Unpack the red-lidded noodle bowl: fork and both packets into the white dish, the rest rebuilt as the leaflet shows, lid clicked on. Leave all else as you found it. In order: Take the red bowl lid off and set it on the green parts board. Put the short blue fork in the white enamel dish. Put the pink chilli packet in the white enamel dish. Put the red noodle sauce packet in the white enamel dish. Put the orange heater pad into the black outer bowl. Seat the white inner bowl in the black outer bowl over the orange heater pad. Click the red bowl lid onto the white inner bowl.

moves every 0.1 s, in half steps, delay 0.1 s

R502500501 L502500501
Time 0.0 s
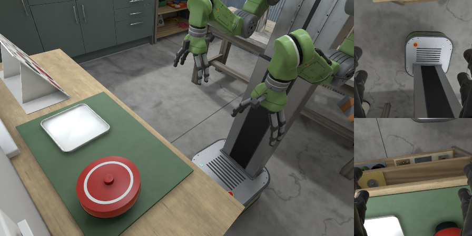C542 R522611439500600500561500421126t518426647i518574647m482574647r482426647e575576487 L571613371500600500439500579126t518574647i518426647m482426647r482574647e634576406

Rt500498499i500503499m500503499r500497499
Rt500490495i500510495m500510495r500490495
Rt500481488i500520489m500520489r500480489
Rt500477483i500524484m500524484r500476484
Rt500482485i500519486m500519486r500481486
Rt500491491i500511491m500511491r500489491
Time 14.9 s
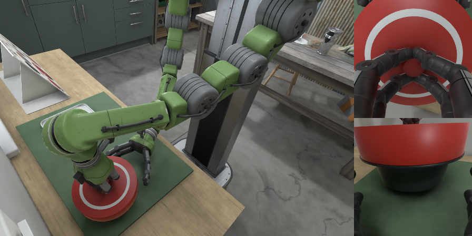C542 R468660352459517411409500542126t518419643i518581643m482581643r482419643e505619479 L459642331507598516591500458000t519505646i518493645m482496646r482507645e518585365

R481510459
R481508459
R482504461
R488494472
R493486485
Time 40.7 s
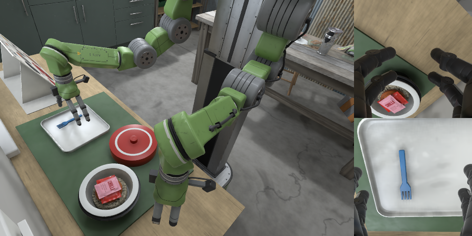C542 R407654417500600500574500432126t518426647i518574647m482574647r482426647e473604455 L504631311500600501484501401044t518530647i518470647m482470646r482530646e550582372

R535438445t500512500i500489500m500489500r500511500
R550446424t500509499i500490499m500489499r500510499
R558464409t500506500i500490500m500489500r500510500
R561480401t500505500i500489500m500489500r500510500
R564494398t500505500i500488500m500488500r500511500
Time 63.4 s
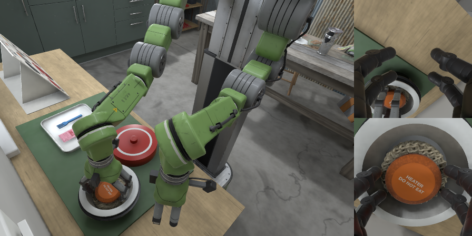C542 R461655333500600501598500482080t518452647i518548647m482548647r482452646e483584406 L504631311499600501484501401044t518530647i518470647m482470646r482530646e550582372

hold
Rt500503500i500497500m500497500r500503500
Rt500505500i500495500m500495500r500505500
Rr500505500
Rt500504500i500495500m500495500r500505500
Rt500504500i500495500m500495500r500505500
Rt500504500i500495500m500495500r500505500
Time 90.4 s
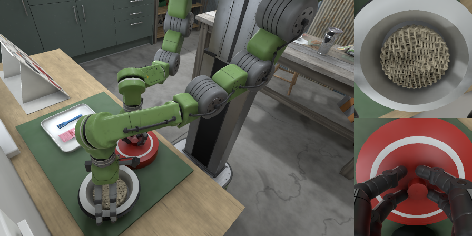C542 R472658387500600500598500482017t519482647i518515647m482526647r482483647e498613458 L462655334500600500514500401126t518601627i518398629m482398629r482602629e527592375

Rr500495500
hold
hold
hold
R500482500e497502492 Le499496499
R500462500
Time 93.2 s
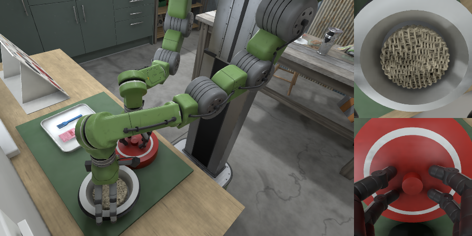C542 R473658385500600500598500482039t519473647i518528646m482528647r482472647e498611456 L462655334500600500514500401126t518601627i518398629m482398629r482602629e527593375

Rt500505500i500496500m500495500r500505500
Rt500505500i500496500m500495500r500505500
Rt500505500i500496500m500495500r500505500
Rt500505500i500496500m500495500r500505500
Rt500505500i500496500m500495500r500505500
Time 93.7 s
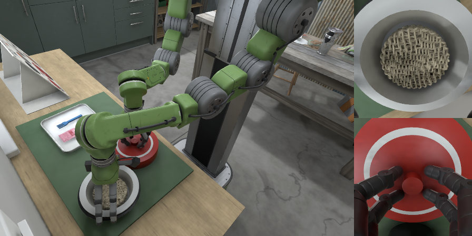C542 R473658385500600500598500482024t519481647i518522646m482521647r482480647e498611456 L462655334500600500514500401126t518601627i518398629m482398629r482602629e527593375

Rt500505500i500496500m500495500r500505500
Rt500505500i500496500m500495500r500505500
Rt500505500i500496500m500494500r500505500
Rt500505500i500496500m500494500r500505500
Rt500505500i500496500m500494500r500505500
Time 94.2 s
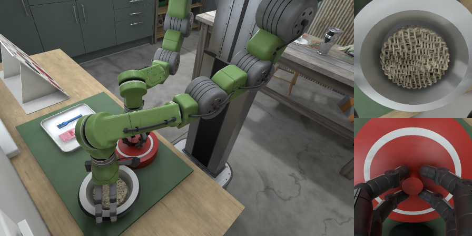C542 R473658385500600500598500482011t519489647i518516646m482514647r482487647e498611456 L462655334500600500514500401126t518601627i518398629m482398629r482602629e527593375

Rt500505500i500496501m500494500r500501500
Ri500496500m500499499
Ri500495500r500499499
Ri500494500m500500499
Ri500495500
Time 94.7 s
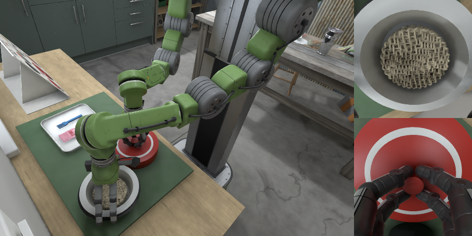C542 R473658385500600500598500482001t519494647i518510647m482511647r482489647e498611456 L462655334500600500514500401126t518601627i518398629m482398629r482602629e527593375

Ri500498499m500498499r500501500
Rt500507497i500492496m500491497r500509497
Rt500512494i500485492m500484493r500516493
Rt500515492i500480489m500480490r500520490
Rt499510495i500486494m500487494r500511495
hold
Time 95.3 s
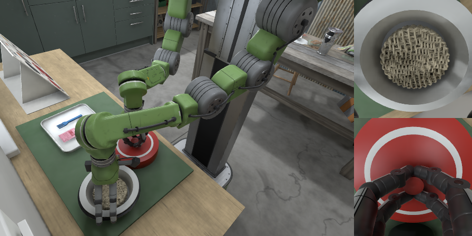C542 R473658385500600500598500482000t519496646i518507646m482507645r482493645e498611456 L461655334500600500514500401126t518601627i518398629m482398629r482602629e527593375

hold
hold
R501486501 L501478501
R501472501 L506458500
R501458501 L518448492500502500500
R501448501 L536452482500506500500
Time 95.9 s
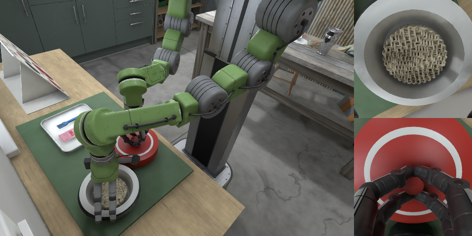C542 R473655385500600500598500482000t519496646i518508646m482507645r482493645e498611456 L462651334500600500514500401126t518601627i518398629m482398629r482602629e528592375

R501440501 L557458469500512500500
R501438501t499510495i500485493r500511495 L577466460501516499500
R501444501t499512494i500483492m500486493r500513494 L588470454501518499500
R503452500t499510495i500485493m500488495r500511495 L589468452500518497500
R501472501i500486494m500489495r500510496 L589468452500516497500
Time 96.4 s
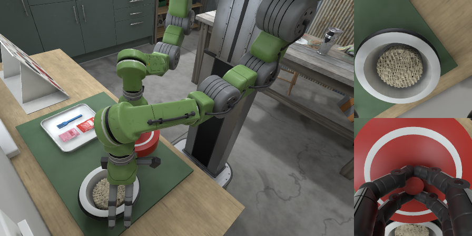C542 R473641385500600500598500482000t519496646i518508646m482507645r482494645e497603454 L477641326499600500504500400126t518601627i518398629m482397629r482602629e537590374

L588470454500516497500
L584472455500516497500
L578472458499516499500
L564478467500514500500
R501498501 L547484476501510499500
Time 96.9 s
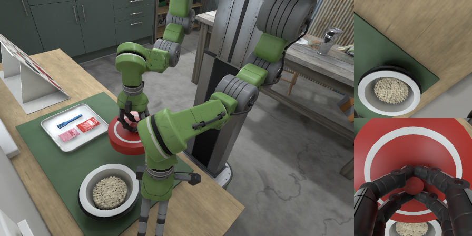C542 R473637385500600500598500482000t519496646i518508646m482507645r482493645e497601453 L499633314499600500489500401126t518601627i518398629m482397629r482602629e547587372

L527490487
hold
L500498503499500499500
hold
L500498503
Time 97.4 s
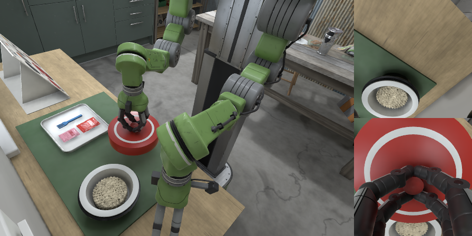C542 R473637385500600500598500482000t519496646i518508646m482507645r482493645e497601453 L505631310500600500484500401126t518601627i518398629m482397629r482602629e550585371

hold
hold
R500498503
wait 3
R497498483
R492498459
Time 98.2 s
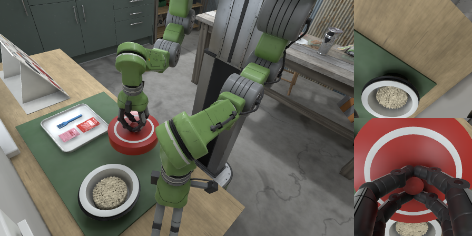C542 R473637385500600500598500482000t519496646i518508646m482507645r482493645e497601453 L505631310500600500484500401126t518601627i518398629m482397629r482602629e550585371

R485498431
R481498416t499511495i500484492m500487494r500512494
R479496406t499512494i500482491m500486493r500514493
R478494404t499514493i500481490m500484492r500516492
R478494402
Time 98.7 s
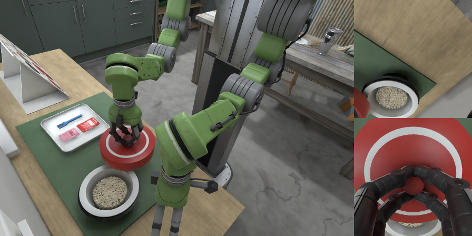C542 R469637367500600501598500482000t519496646i518508646m482506645r482494645e492598436 L505631310500600500484500401126t518601627i518398629m482397629r482602629e550585371

R479494403
R479494406
R479494411
R482494428
R487496449
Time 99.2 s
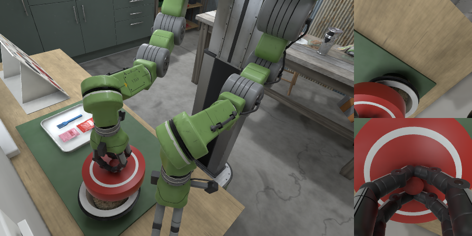C542 R464637342500600502598500482000t519496646i518508646m482506645r482494645e486588413 L505631310500600500484500401126t518601627i518398629m482397629r482602629e550585371

R494496475
hold
Rt499511494i500483492m500487493r500512494
Rt499509496i500486494m500490495r500509496
R500500503
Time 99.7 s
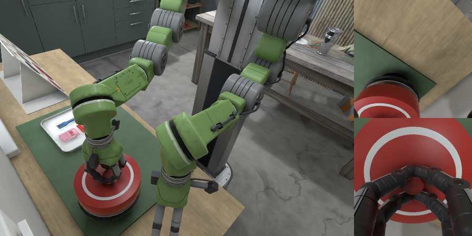C542 R462636334500600500598500482000t519496646i518508646m482506645r482494645e484583408 L505631310500600500484500401126t518601627i518398629m482397629r482602629e550585371

R500508503
R500516503t499510495
R500520503m500489495
R500516503
R502514504
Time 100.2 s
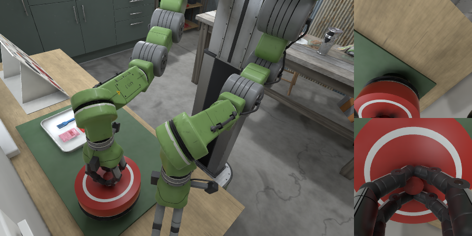C542 R462639334500600500598500482000t519496646i518508647m482506645r482494645e484584408 L505631310500600500484500401126t518601627i518398629m482397629r482602629e550585371

R500514503
R500514503
R500514503
hold
hold
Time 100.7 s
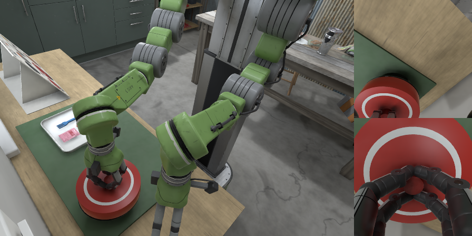C542 R462644334500600500598500482000t519496646i518508646m482506645r482494645e484586408 L505631310500600500484500401126t518601627i518398629m482397629r482602629e550585371

Rr500510495
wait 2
R500494503
R501492501
R501500501
R501510501
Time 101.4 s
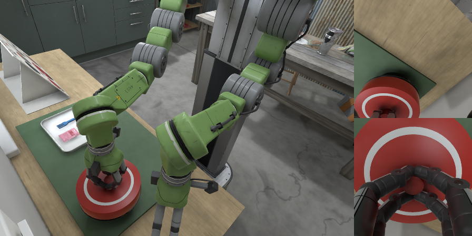C542 R462643334500600500598500482000t519496646i518508647m482506645r482494645e484585408 L505631310500600500484500401126t518601627i518398629m482397629r482602629e550585371

R500516503
R502522504t499511495i500484493m500487494r500512495
R502530504t499512494i500482491m500485493r500514493
R502538504t499514493i500480490m500484492r500516492
hold
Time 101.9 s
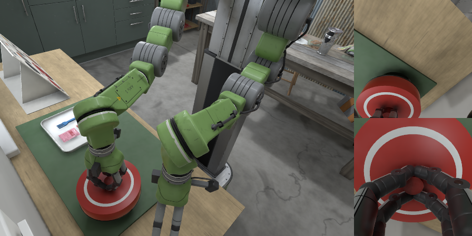C542 R462644334500600500598500482000t520496646i518508646m482506645r482494645e484585407 L506631311500600500484500401126t518601627i518398629m482397629r482602629e550585371

hold
R503536506t499513494
R503534506
R503524506
R503512506
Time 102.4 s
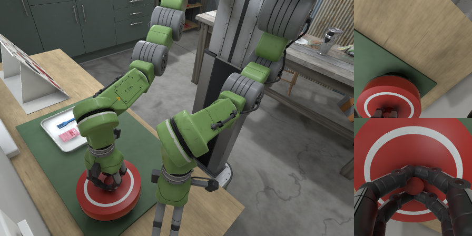C542 R462644334499600500598501482000t520497646i518508646m482506645r482494645e484584407 L505631311500600500484500401126t518601627i518398629m482397629r482602629e550585371

R503500506
R503488506
R503476506
R502468504
R502474504
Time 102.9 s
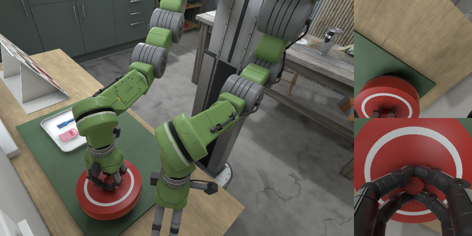C542 R462643334500600501598500482000t520497646i518508646m482506645r482494645e485585408 L505631310500600500485500401126t518601627i518398629m482397629r482602629e550585371

Rt499511494i500483492m500487493r500512494
R500496503t499510495i500485493m500489494r500510495
Rt499511494i500483492m500487493r500512494
Rt499513494i500481491m500485493r500514493
Rt499513493i500480490m500484492r500515492
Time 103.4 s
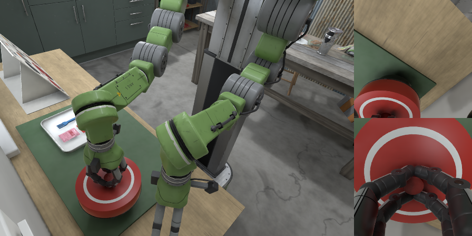C542 R462640334500600500598500482000t520497646i518508646m482506645r482494645e485585408 L505631310500600500484500401126t518601627i518398629m482397629r482602629e550585371

hold
R500494506
hold
hold
R500498503
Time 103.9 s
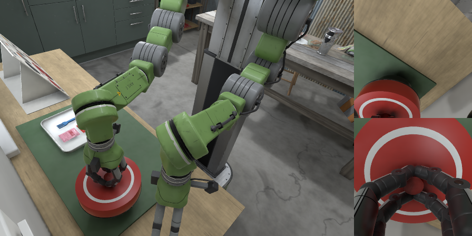C542 R462640334500600500598500482000t520497646i518508646m482506645r482494645e485585408 L505631310500600500484500401126t518601627i518398629m482397629r482602629e550585371

hold
hold
R499504507
R499512510
R499518510
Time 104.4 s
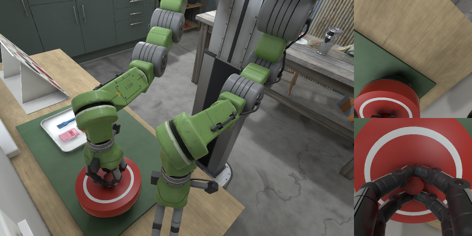C542 R462641334500600500598500482000t520497646i518508646m482506645r482494645e485585408 L505631310500600500484500401126t518601627i518398629m482397629r482602629e550585371

R499516507
R500512506t499504496i500490494m500494495r500506496
R500508503t499486500i500508499m500511500r500489501
Rt499477501i500521501m500523502r500478502
Rt499477502i500524502m500525503r500476503
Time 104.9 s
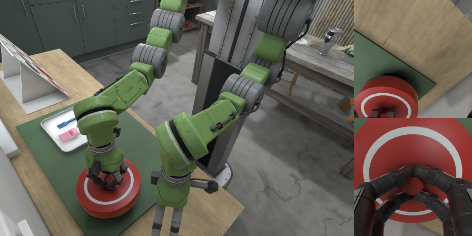C542 R462645335500600500598500482002t519491645i518510645m482509644r482490644e485587409 L505631310500600500484500401126t518601627i518398629m482397629r482602629e550585371

Rt499477500i500517501r500478501
Rt499483500m500508500r500485500
R500502506m500502500r500489500
R502498504t500502500
R502496504t500507500m500501500
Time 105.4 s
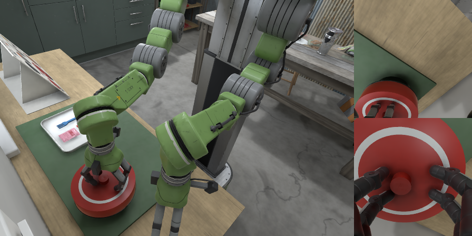C542 R462644335500600500598500482051t518462646i518529646m482530646r482464646e484587409 L505631310500600500484500401126t518601627i518398629m482397629r482602629e550585371

R502494504r500503500
Rr500507500
R500494503i500499500r500507500
Rm500499500
hold
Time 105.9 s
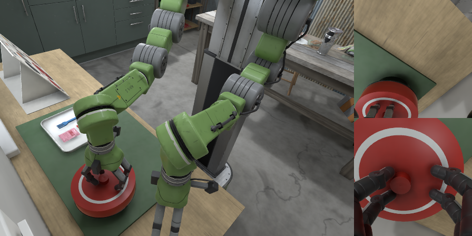C542 R462643335500600500598500482045t518469646i518530646m482531647r482468646e485587409 L505631310500600500484500401126t518601627i518398629m482397629r482602629e550585371

hold
R500476506r500501500
R499454510
R494444533
R489452561
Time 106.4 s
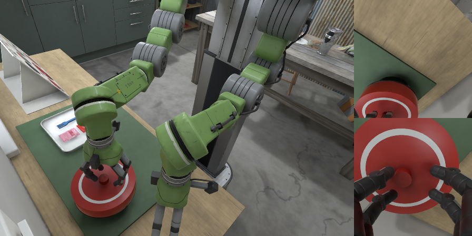C542 R461637336500600500598500482044t518470646i518530646m482530647r482470646e484586409 L505631310500600500484500401126t518601627i518398629m482397629r482602629e550585371

R483462588
R476470604
R473474612
R475474614
R476474612
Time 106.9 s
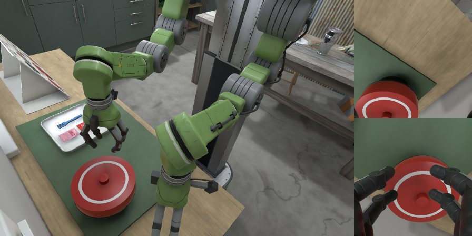C542 R456628360500600498598500482044t518470646i518530646m482530647r482470646e485591426 L505631310500600500484500401126t518601627i518398629m482397629r482602629e550585371

R477476605
R481480587
R486486564
R493494537
hold
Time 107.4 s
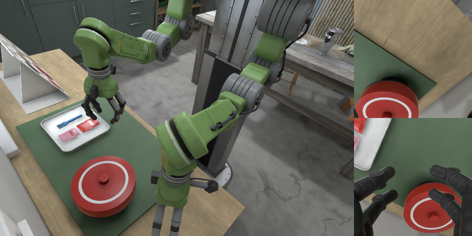C542 R451623381500600499598500482044t518470646i518530646m482530647r482470646e487589443 L505631311500600500484500401126t518601627i518398629m482397629r482602629e550585371

R500500503
hold
hold
hold
hold
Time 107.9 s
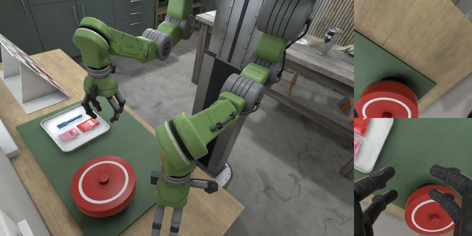C542 R451623382500600500598500482044t518470646i518530646m482530647r482470646e487589444 L505631310500600500484500401126t518601627i518398629m482397629r482602629e550585371

hold
hold
hold
hold
hold
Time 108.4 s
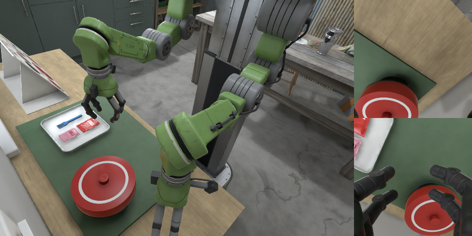C542 R451623382500600500598500482044t518470646i518530646m482530647r482470646e487589444 L505631310500600500484500401126t518601627i518398629m482397629r482602629e550585371

done
